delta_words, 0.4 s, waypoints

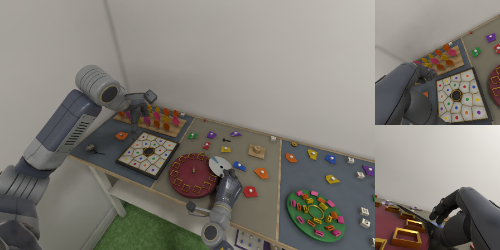R 148 629 407, 17 52 84, 43 -80 41, 10, tips 15 34 125, 24 58 126, 6 59 126, -10 40 66, -22 39 60. L -161 391 451, 0 100 0, -14 0 -99, 96, tips 15 12 123, 21 -106 124, 4 -106 125, -13 -107 122, -28 -104 102. Base. Camera 1442, 0 66 75, 100 1 0

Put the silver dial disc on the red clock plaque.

R right 0 close 9t500508500i500492499m500491500r500500500l500500500 L right 0 B500500500
